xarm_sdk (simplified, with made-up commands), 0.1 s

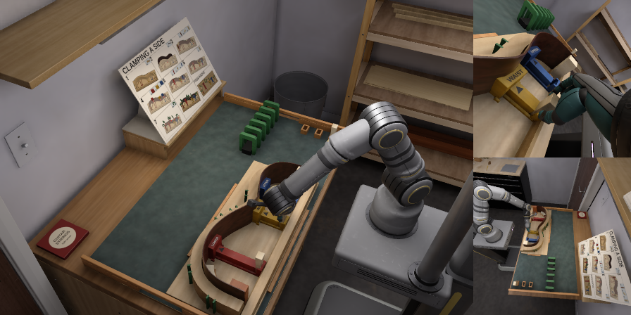R 354 113 85, 0 -3 -100, 0 -100 3, 20, tips 13 17 104, 13 61 105, 5 37 57. Base. Camera 125 910 1105, 31 -65 -69, -90 -44 1
arm.set_servo_cartesian([354.1, 113.0, 84.8, 178.4, -0.2, 0.0])
arm.set_gripper_position(211)
arm.move_thumb(12.6, 16.6, 104.1)
arm.move_index(13.2, 61.3, 105.1)
arm.move_middle(5.4, 37.1, 57.2)
base.move(0.0, 0.0, 0.0)

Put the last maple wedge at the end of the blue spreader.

arm.set_servo_cartesian([354.2, 113.0, 90.9, 178.4, -0.2, 0.0])
arm.set_gripper_position(209)
arm.move_thumb(12.5, 15.6, 104.1)
arm.move_index(12.7, 62.7, 105.1)
arm.move_middle(5.4, 36.9, 61.6)
